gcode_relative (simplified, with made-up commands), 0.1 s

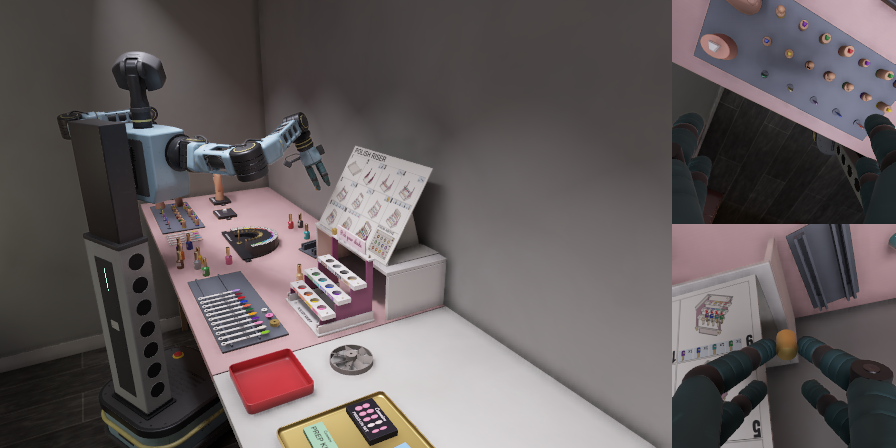R 388 -489 1048, 29 -24 -93, 65 76 1, 13, tips 17 -12 133, 19 17 134, -19 22 131, -19 -21 131. L 356 421 1017, 0 0 -100, 0 -100 0, 112, tips 19 66 131, 19 -66 131, -19 -66 131, -19 66 131. Base. Camera -874 -1451 1458, 77 55 -33, 58 -82 -1

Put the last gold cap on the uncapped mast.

T1 G91 G1 X-15.9 Y-23.9 Z3.7 A0.1 B0.1 C-4.0 S0.0
